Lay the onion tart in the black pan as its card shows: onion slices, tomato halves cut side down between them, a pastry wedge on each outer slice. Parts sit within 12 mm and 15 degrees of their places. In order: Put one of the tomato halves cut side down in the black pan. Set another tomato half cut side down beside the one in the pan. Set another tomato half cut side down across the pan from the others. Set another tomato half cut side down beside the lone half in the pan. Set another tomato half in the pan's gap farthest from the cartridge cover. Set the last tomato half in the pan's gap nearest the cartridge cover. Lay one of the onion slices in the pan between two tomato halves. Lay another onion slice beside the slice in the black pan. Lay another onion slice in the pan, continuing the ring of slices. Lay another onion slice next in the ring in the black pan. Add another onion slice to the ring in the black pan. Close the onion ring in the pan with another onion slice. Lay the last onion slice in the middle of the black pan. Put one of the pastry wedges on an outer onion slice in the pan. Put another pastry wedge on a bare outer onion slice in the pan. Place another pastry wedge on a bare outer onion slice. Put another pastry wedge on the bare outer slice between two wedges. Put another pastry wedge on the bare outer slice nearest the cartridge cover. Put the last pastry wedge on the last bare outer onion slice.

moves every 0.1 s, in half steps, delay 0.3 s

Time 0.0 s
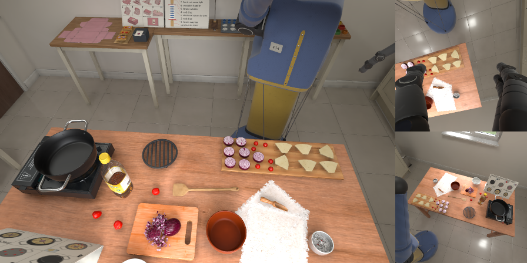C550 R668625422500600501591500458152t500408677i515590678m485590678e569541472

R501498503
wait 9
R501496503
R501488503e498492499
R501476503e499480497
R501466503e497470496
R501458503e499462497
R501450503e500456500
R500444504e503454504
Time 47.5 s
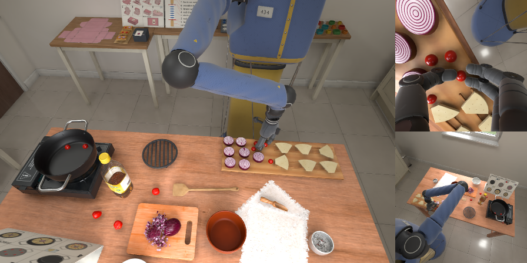C550 R578737429501600500565499576016t500480657i515519659m485519659e483604406

R502480501m500497499
R502472501
R497456501t500502499
R484444500i500499500
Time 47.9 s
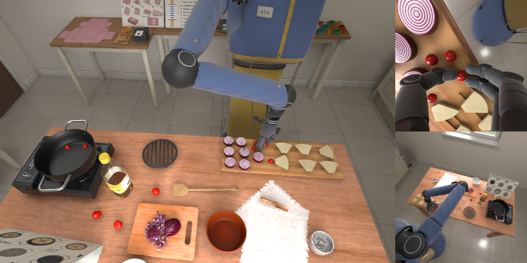C550 R578735429501600500565499576015t500481658i515518659m485519660e482602406

R449444497497502501500e435450519
R415452497e403450535
R397460496e383458550
R394466494500502500500e378466560
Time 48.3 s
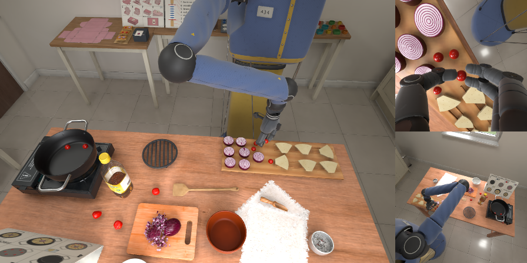C550 R574726429501600500565499576014t500481658i515517659m485519660e476594407

R395470495498502499500e380468569
R396470493498502499500e381468578
R397472496m500496499e387472584
R395470495498502499500e389470594
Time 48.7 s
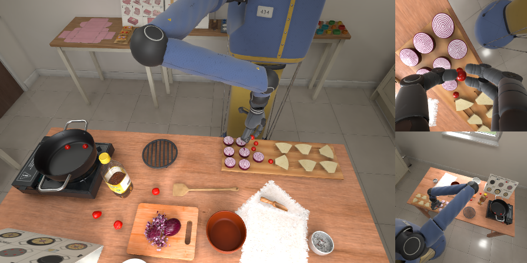C550 R552717427502600498566500575014t500481658i515517659m485519660e450585420

R393470496498504499500
R395474497
R394474494497502501500e408484609
R396474493497504501500e417484609
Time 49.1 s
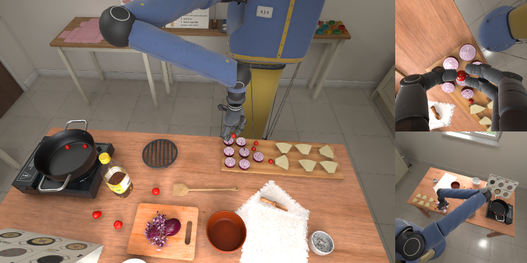C550 R529711425503600497567500574014t500481658i515517659m485519660e426579439

R395474495e421486614
R394474494498502499500e426490621
R395476495498502499500e433494621
R394474494497504501500e442498617
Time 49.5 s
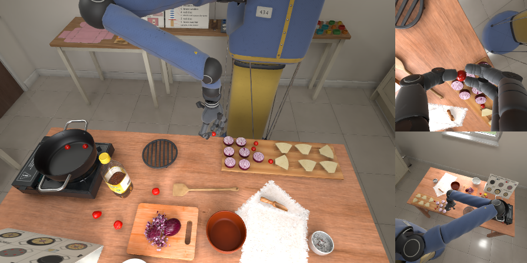C550 R505706423504600495569501572014t500481658i515517659m485519660e407575463

R395474492497504501500e454500609
R394476489497504501500e462506602
R396478486498504499500e468506595
R396478486e472506588
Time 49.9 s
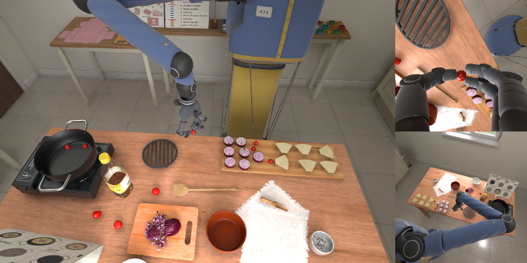C550 R481701421506600493570501571014t500481658i515517659m485519660e395574488

R395478483497502501500e481508576
R396480481497504501500e485508565
R396480477497504501500e487510557
R397480475497504501500e491504545
